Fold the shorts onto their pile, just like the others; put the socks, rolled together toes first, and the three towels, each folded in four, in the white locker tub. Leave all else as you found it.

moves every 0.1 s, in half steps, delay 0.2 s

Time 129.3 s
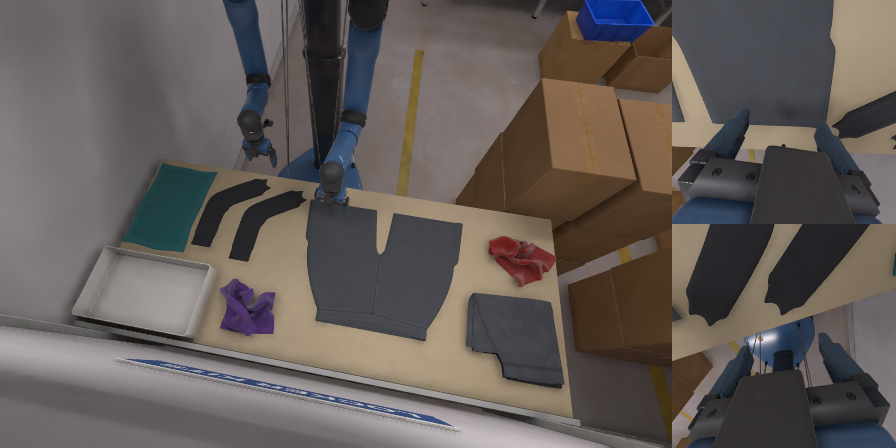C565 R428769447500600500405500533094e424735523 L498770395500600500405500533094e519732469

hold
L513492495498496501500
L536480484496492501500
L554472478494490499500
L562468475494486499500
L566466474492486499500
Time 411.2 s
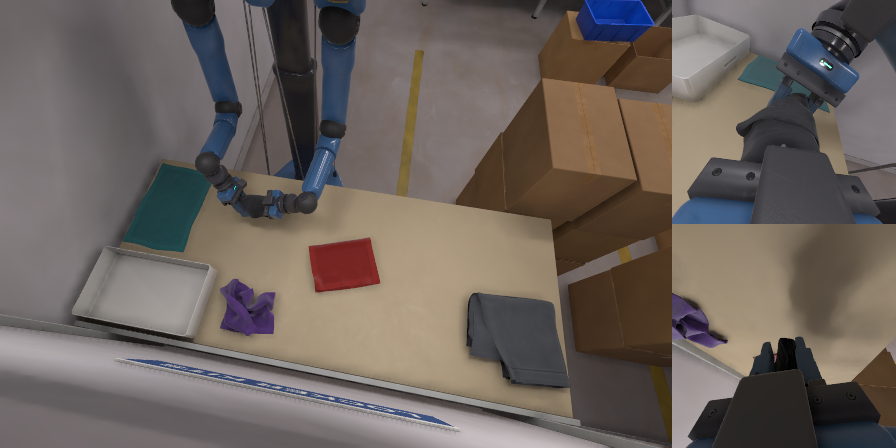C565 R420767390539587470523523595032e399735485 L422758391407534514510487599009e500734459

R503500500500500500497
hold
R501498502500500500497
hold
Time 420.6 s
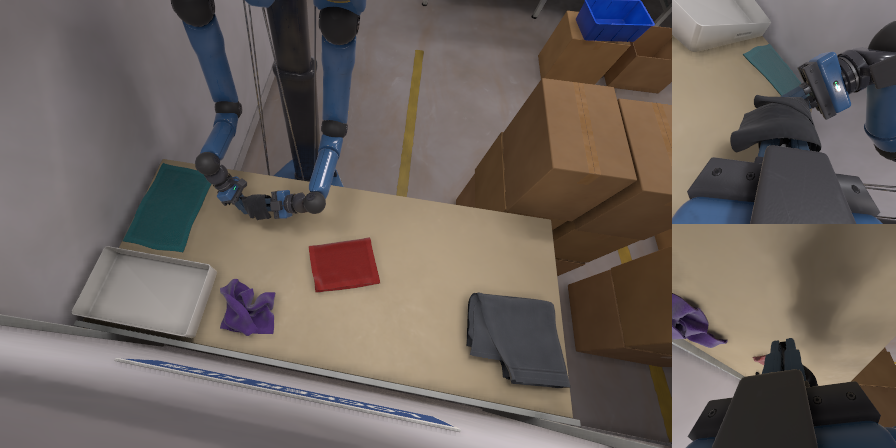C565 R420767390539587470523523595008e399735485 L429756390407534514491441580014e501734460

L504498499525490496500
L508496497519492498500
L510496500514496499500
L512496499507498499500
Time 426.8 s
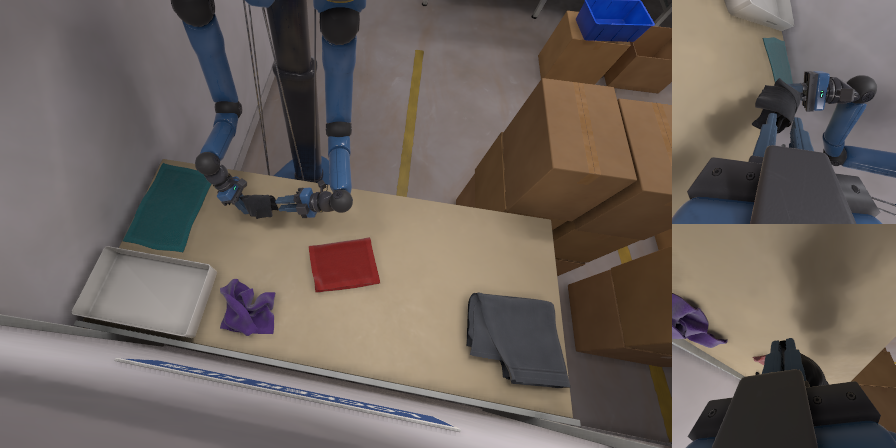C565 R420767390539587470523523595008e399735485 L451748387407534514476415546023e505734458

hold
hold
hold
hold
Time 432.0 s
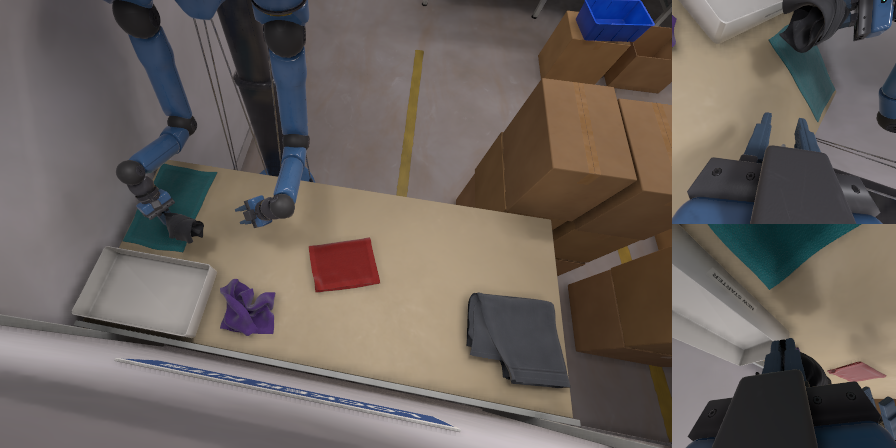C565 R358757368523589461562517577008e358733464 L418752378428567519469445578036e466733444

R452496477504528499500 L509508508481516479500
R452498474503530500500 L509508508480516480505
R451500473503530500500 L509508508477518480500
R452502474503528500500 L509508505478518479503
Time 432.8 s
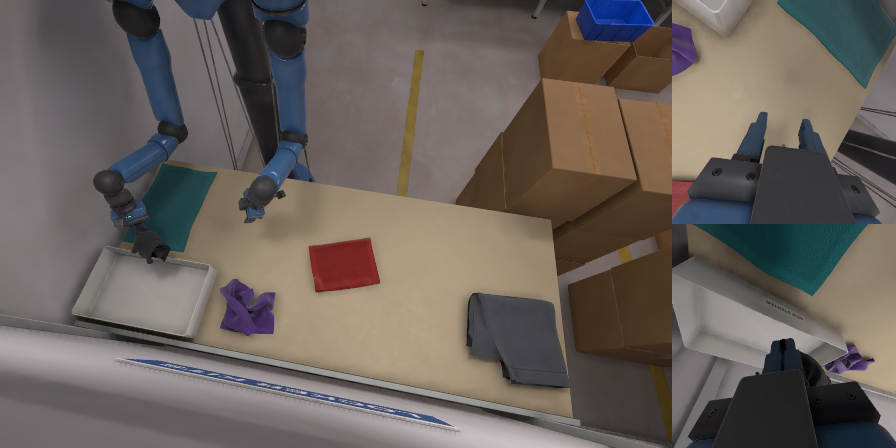C565 R336756357505592461589514544008e353730452 L422756381457590508481482597047e464734448

R457508470503526500500 L509504505481516482500
R458510472503526500500 L509504505481516482505
R459510471503526500500 L509504505481514482500
R462510471503524500500 L509504505482514484500
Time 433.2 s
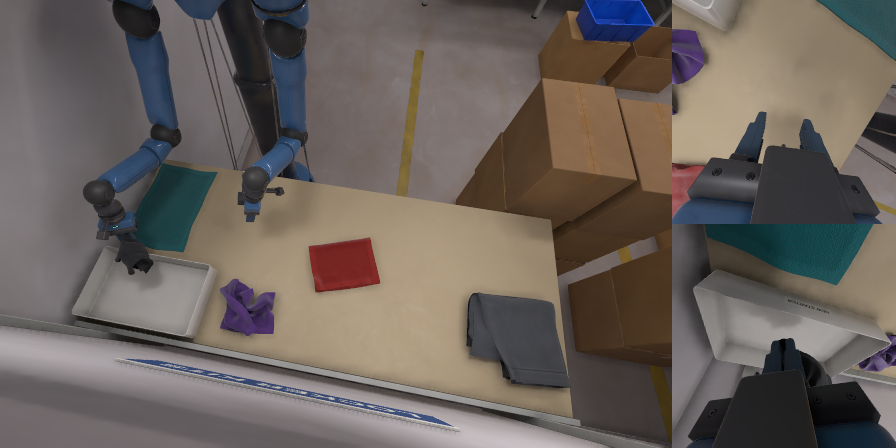C565 R326758350497593463596513525008e350726445 L425757382471596498492499600050e464735452

R465510472501522502500 L508504504485514484500
R466512473501522502500 L508502504485512484504
R467514475503520500500 L507502502485512484500
R470512475503518500500 L507502502486512485500
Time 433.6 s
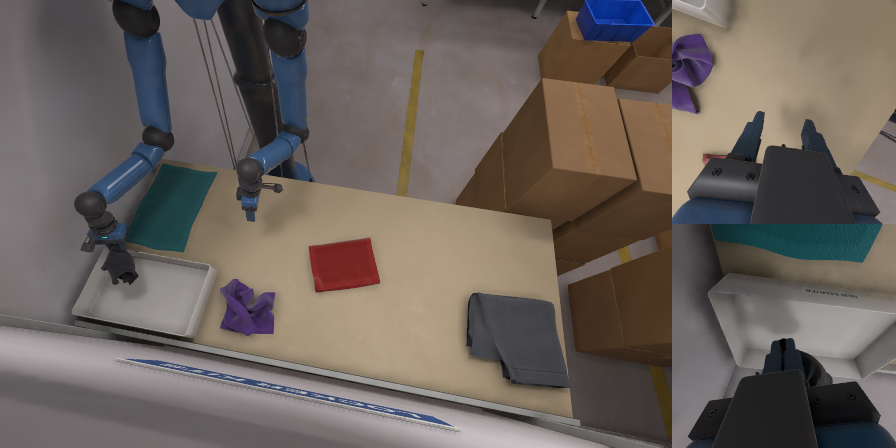C565 R317761344491594467599513507008e347722438 L427758383484598488504513599055e465735457

R473512475503518500500 L505502503486510488500
R478512479501516502500 L505502503487508490500
R489506489501510502500 L504500502492506493500
R498502497
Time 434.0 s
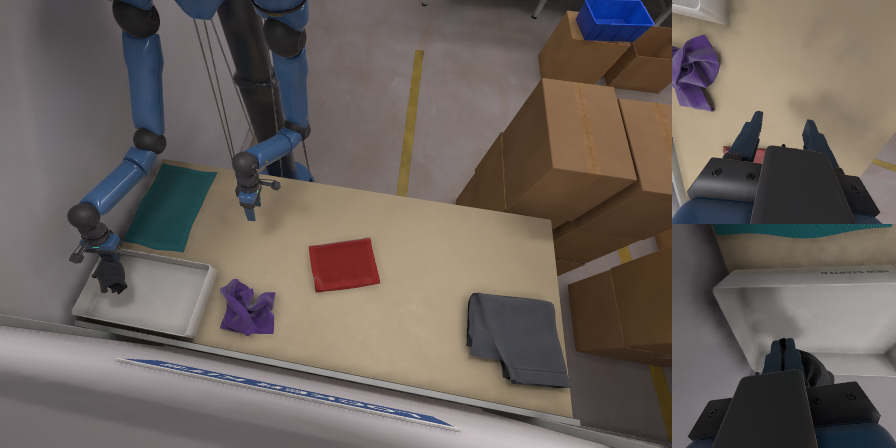C565 R310764338486595471599513493008e344717431 L428759384493597477515524596059e466735461

hold
hold
hold
hold
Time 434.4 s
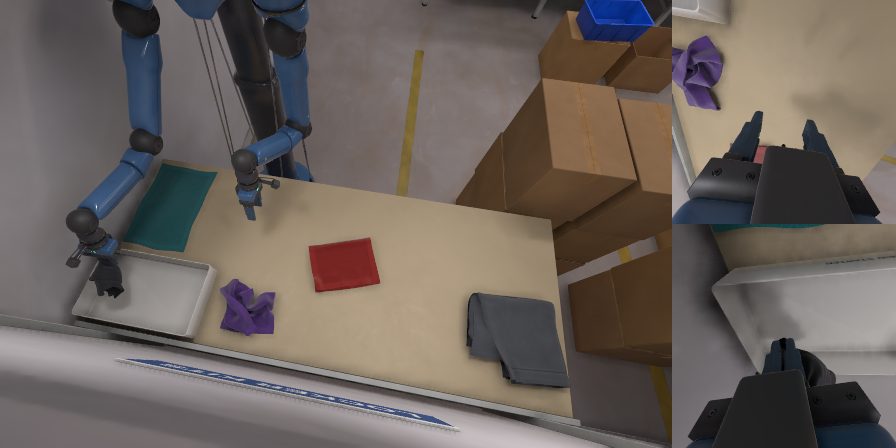C565 R309765336484595472598513488008e343715429 L429759384495596474518526595059e467735463

hold
hold
hold
hold
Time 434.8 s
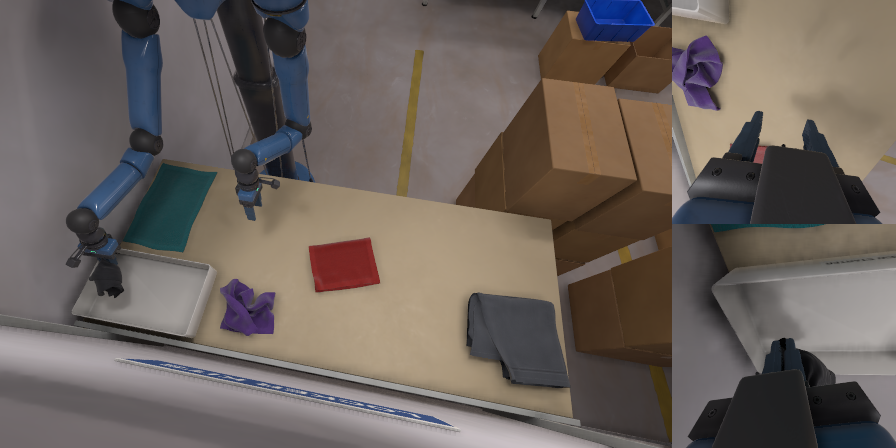C565 R309765336484595472598513488008e343715429 L429759384495596474518526595059e467735463

hold
hold
hold
hold
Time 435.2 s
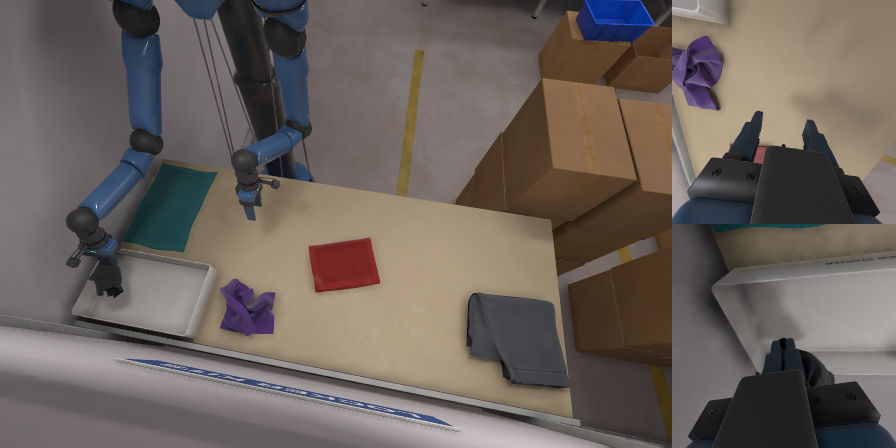C565 R309765336484595472598513488008e343715429 L429759384495596474518526595059e467735463

hold
hold
hold
hold
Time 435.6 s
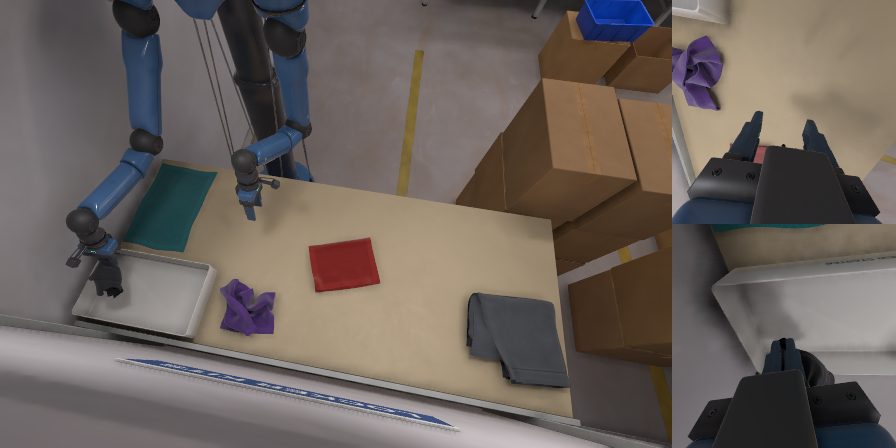C565 R309765336484595472598513488008e343715429 L429759384495596474518526595059e467735463

hold
hold
hold
hold
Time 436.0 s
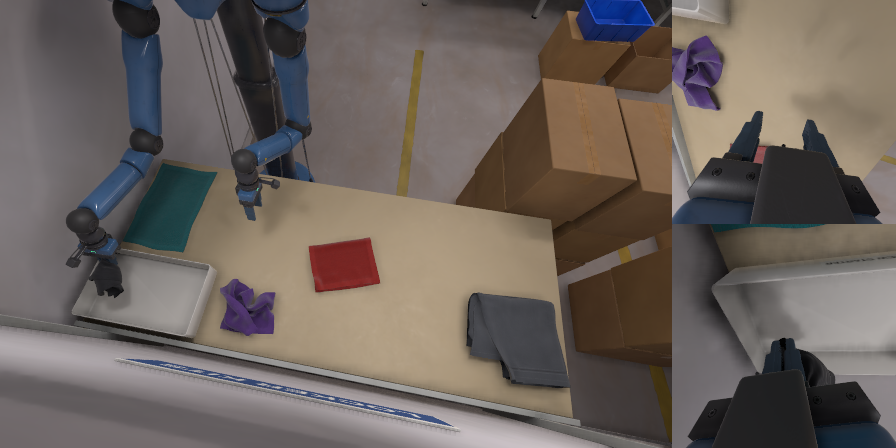C565 R309765336484595472598513488008e343715429 L429759384495596474518526595059e467735463

hold
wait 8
R500500500
R496508498
R493516495
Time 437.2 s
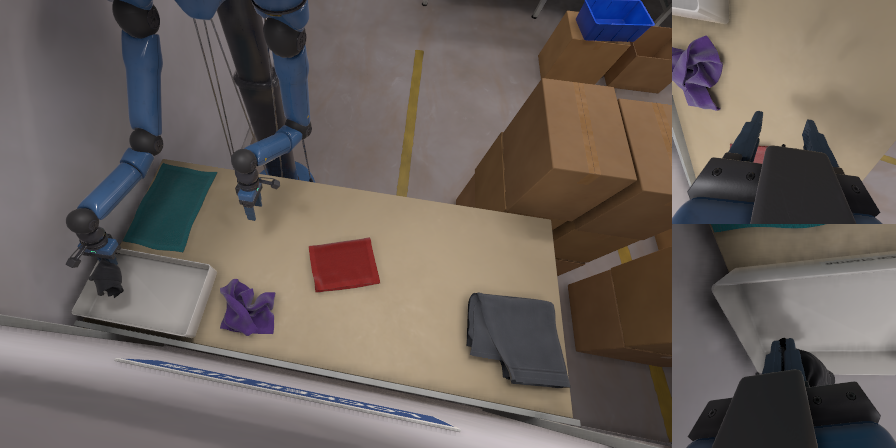C565 R309765336484595472598513488008e343715429 L429759384495596474518526595059e467735463

R492522493
R491526492
R489528493
R491528495
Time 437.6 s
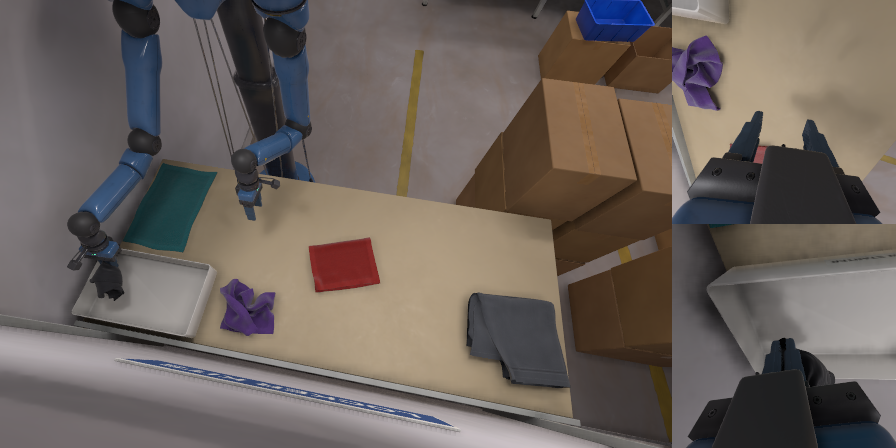C565 R307769335484595472598513488008e343714428 L429759384495596474518526595059e467735463

R491530495
R489532496
R490534497
R490534497
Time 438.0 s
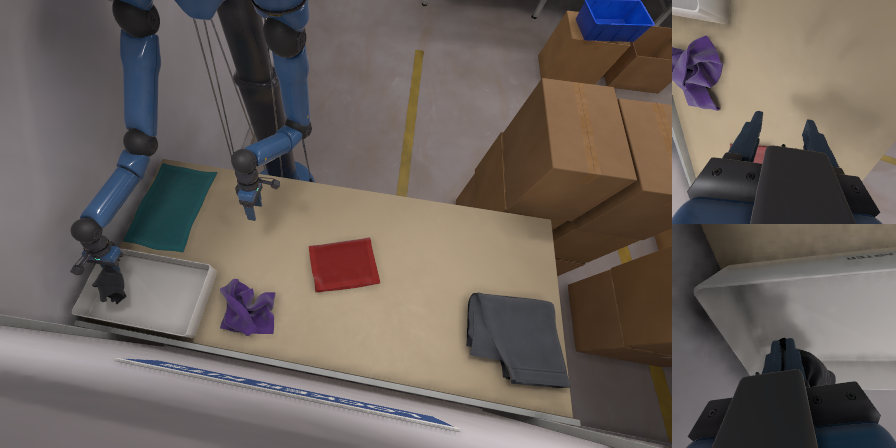C565 R305777334484595472598513488008e341711425 L429759384495596474518526595059e467735463

R490534497
R492534499
R493534501
R494534502
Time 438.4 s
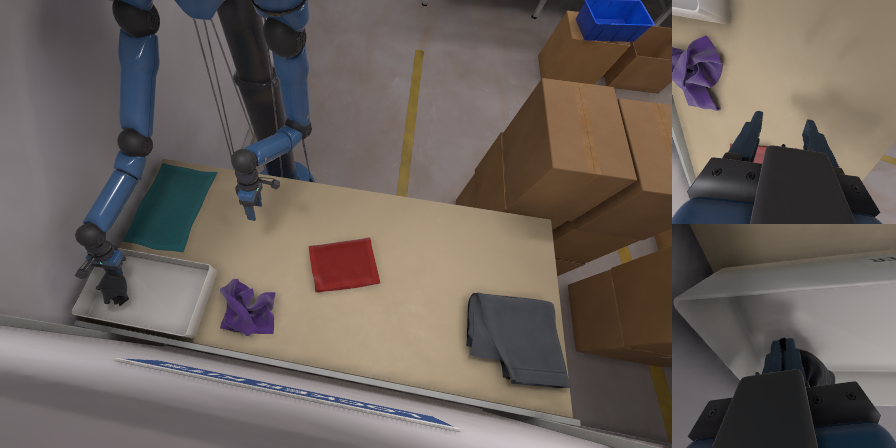C565 R303784333484595472598513488008e339709423 L429759384495596474518526595059e467735463

R493526501
R490520500
R484514502
R481508505
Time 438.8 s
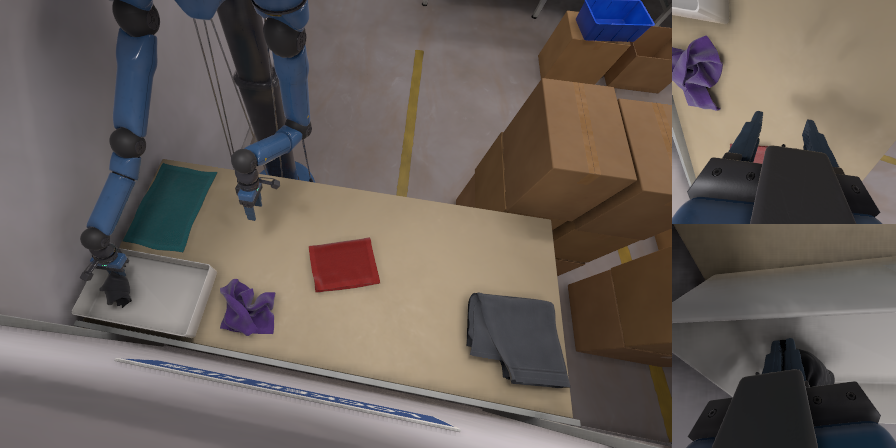C565 R301791333484595472598513488008e337704419 L429759384495596474518526595059e467735463

R487504503
hold
hold
hold
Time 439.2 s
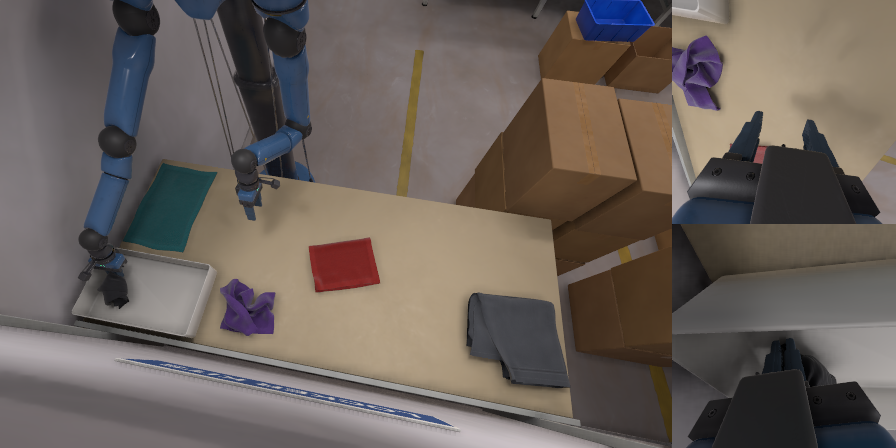C565 R298793334484595472598513488008e333697414 L429759384495596474518526595059e467735463

R501500502
hold
hold
hold
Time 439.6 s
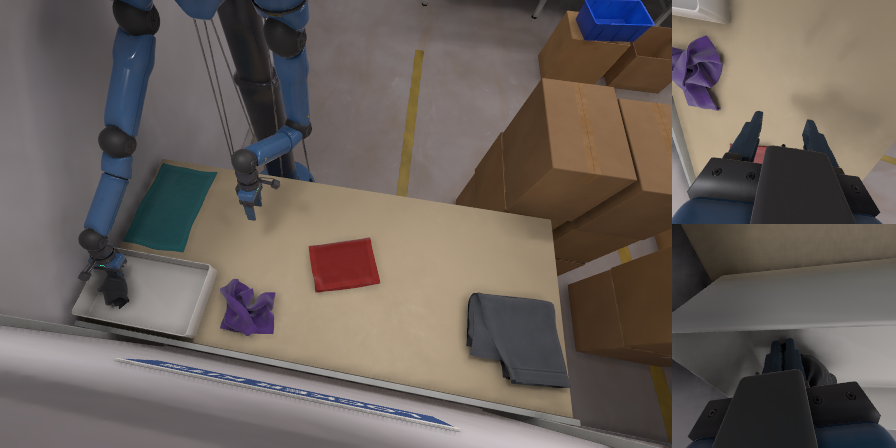C565 R298793334484595472598513488008e334698415 L429759384495596474518526595059e467735463

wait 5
R498500501500500500508
R496500501500500500516
R496500501
R496500501500500500524
hold
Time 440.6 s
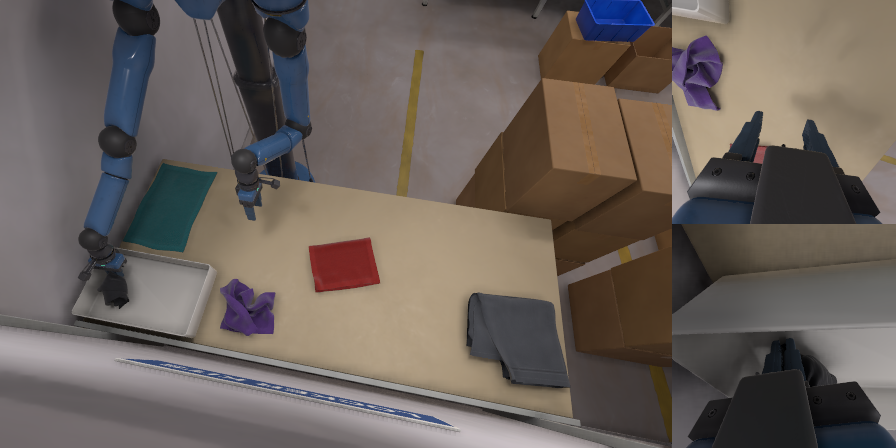C565 R298793334484595472598513488008e333697414 L429759384495596474518526595059e467735463

hold
hold
R500498500500500500508
hold
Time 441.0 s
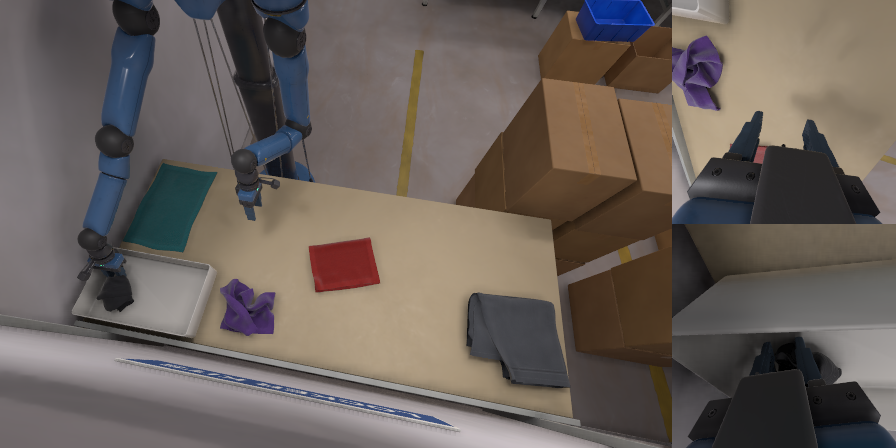C565 R297793334484595472598513488032e333696414 L429759384495596474518526595059e467735463

R500498500500500500504
hold
hold
R500490503
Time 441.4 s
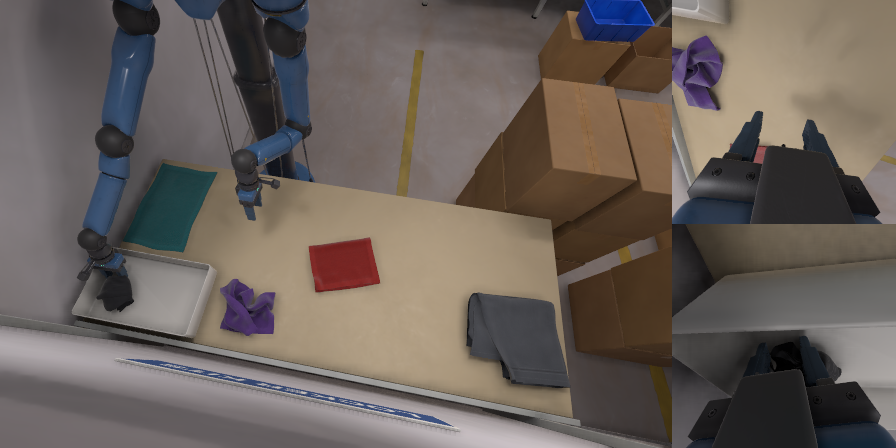C565 R297793334484595472598513489044e333696414 L429759384495596474518526595059e467735463

R502478509
R504474515
R503468513
R503466513
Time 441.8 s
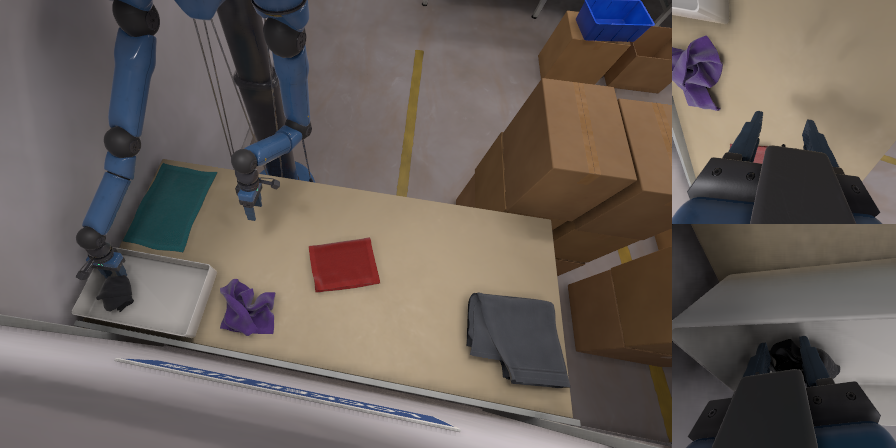C565 R298791335484595472598513488044e335704419 L429759384495597474518526595059e467735463

R504464515
R505464513
R504464512
R504464512
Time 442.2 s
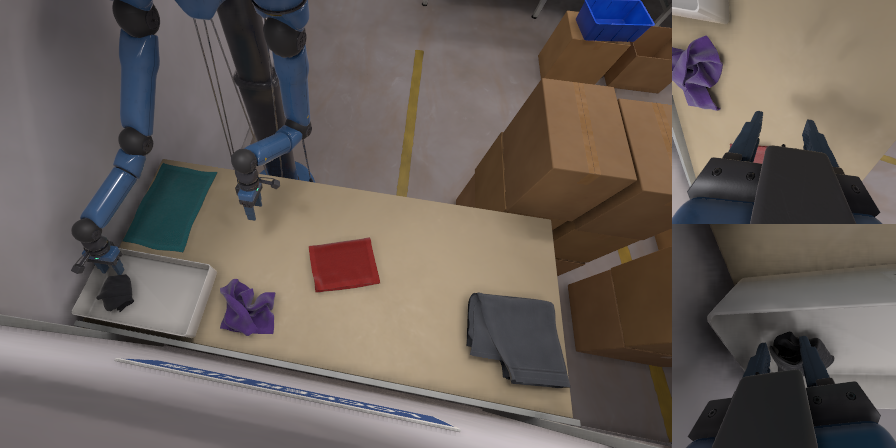C565 R298783338484595472598513489044e338712427 L429759384495596474518526595059e467735463

R504462512
R504466512
R505468509500500500503
R503472508
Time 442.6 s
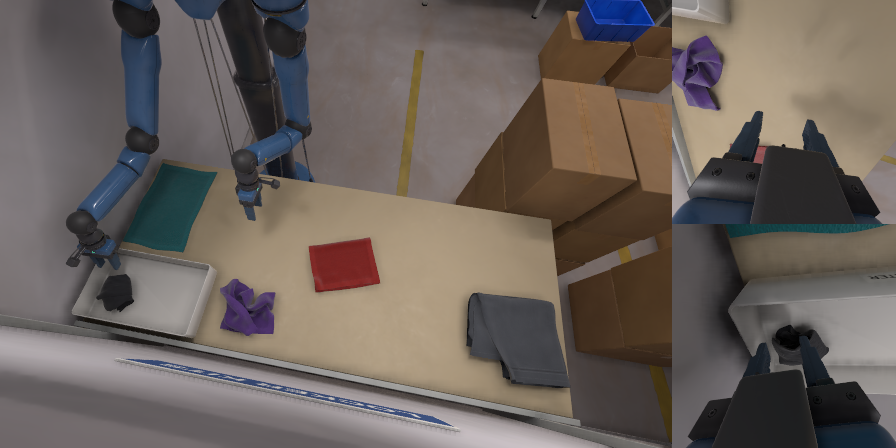C565 R299775340484595472598513489044e339716431 L429759384495596474518526595059e467735463

R502476506
R501486504
hold
hold
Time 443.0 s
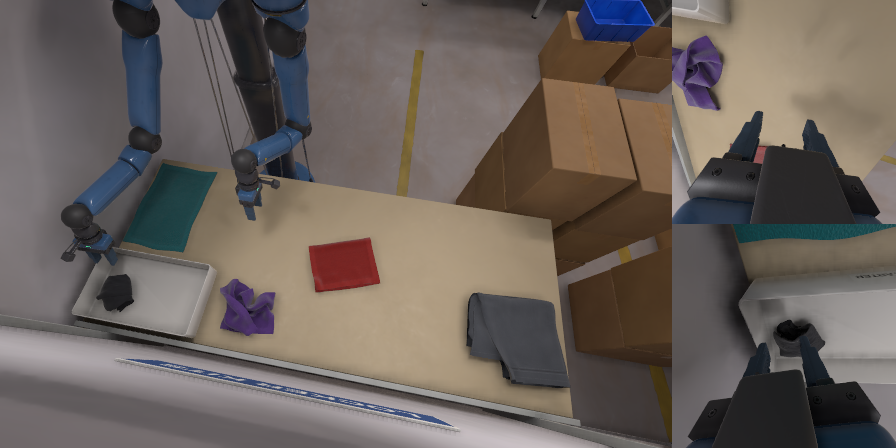C565 R300769342484594471598513489045e340717433 L429759384495596474518526595059e467735463

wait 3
B496500500
B484500500
B468501500
B456501500
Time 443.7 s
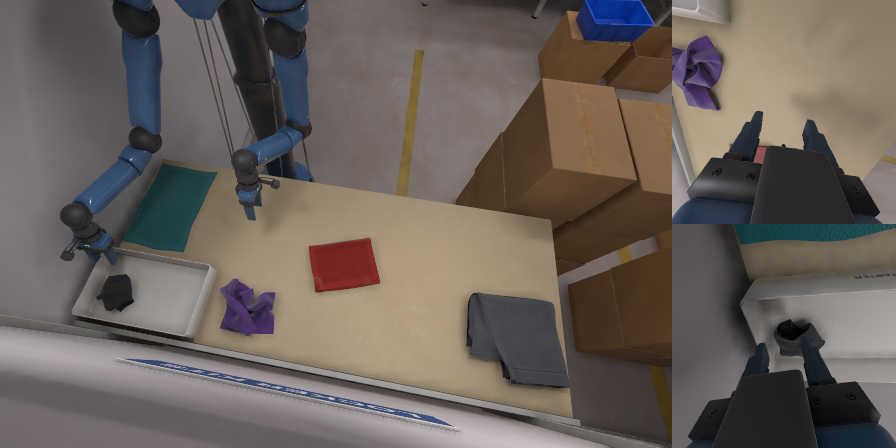C565 R300768343484595472598513489047e340717433 L429759384495597474518526595059e467735463

R504486515 B453501501
B458501501
B472501500
B489501500
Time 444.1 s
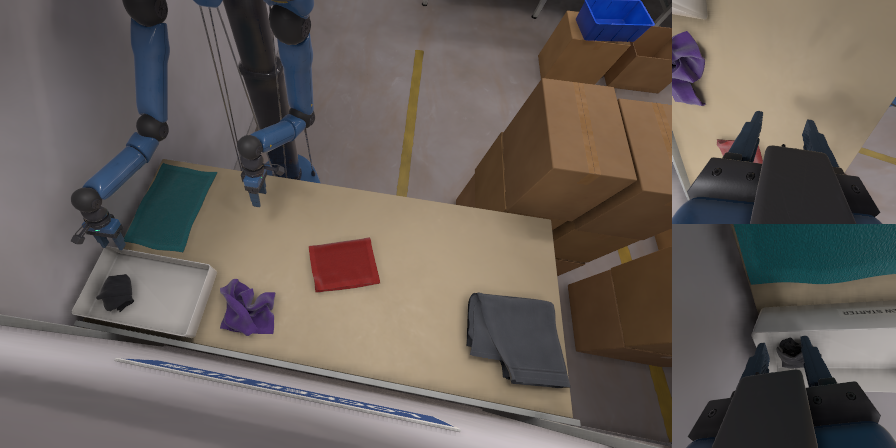C565 R304768359484595472598513489047e344717450 L432759401495597474518526595059e471735480

hold
hold
hold
hold
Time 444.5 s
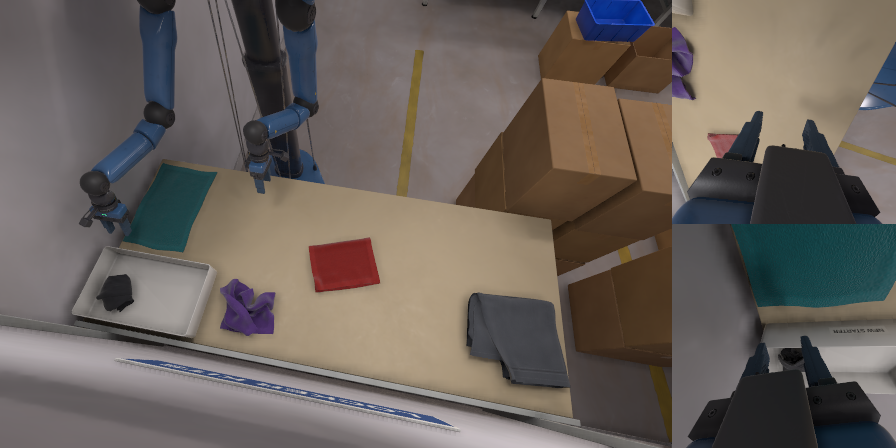C565 R306767368484594471598513489047e346717458 L434758410495596474518527595059e473735488

hold
hold
hold
hold
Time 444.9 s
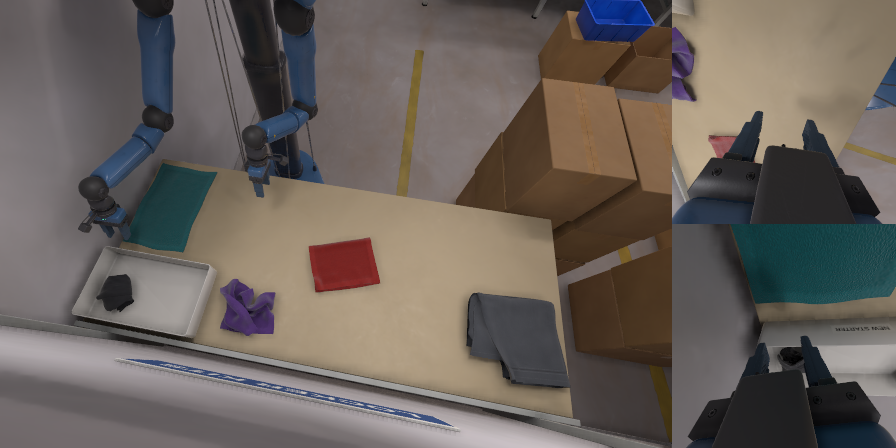C565 R306768366484595472598513489047e346717457 L434759408495596474518526595059e472735487

hold
R506500508503492500500 L483504498501500502500
R513496520505482503503 L467506503504500502500
R515496526507478502500 L458508505504500502500
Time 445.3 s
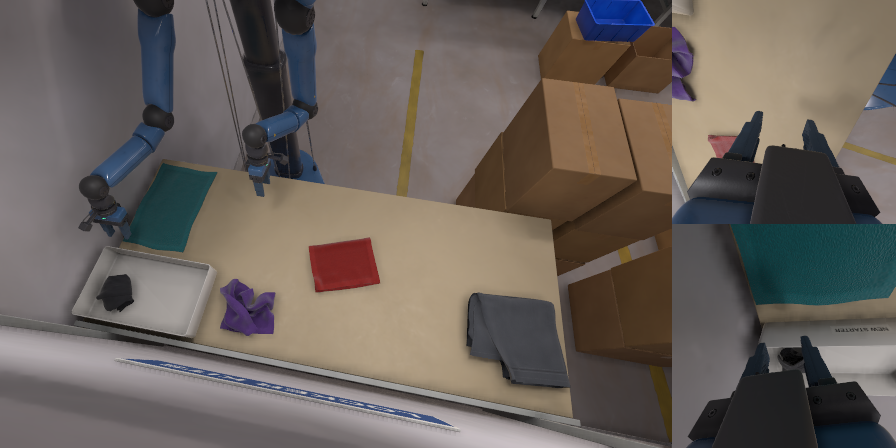C565 R306768366484595472598513489047e346717457 L434759408495597474518526595059e473735487

R515498526507476502504 L454510500505500503500
R514500525510474503500 L450512498505502503500
R515502526510474503506 L449512497505502503500
R514500527510472503500 L445512498507500505500
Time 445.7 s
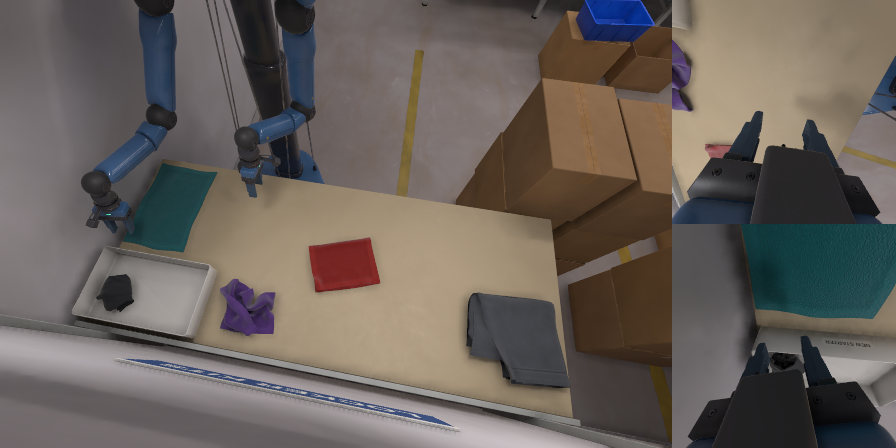C565 R309768371486596474599515505047e347720460 L425761409493597477517523596059e470735483

R515500532511470504500 L443512499507500505500
R514498535511468504500 L442514500507502505500
R513498536511468504505 L439514500507502505500
R513500536511468504500 L436514499507500505500
